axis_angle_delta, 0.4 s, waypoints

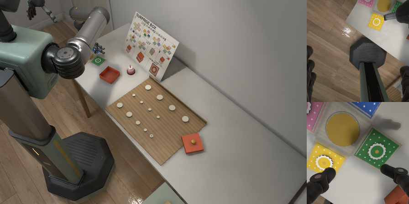R 552 15 87, 1 -2 -100, 36 -93 2, 67, tips 0 -43 141, 23 98 133, 0 41 143, -23 102 129. L 449 184 396, 0 0 -100, 0 -100 0, 126, tips 0 76 145, 23 -74 147, 0 -74 147, -23 -74 147. Base. Camera -494 -779 1252, 55 17 -82, 31 -95 1

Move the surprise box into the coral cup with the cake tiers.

right position: -4.9 -10.6 0.3; rotation: 0.01 0.01 -1.00 14.9; gripper: 6.7; thumb: 0.0 0.0 0.0; index: 0.0 0.4 -0.4; middle: 0.0 0.0 0.1; ring: 0.0 0.0 0.0
left position: 0.0 0.0 0.0; rotation: 0.98 -0.22 0.03 0.1
base: 0.0 0.0 0.0
